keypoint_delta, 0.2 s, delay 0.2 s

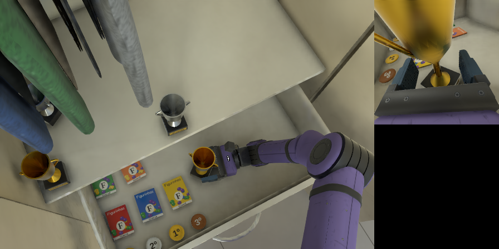R 50 1147 258, -97 8 -22, -22 0 98, 77. Camera 1791, 0 94 33, 100 0 0

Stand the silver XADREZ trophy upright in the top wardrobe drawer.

R513433491492499499502499535
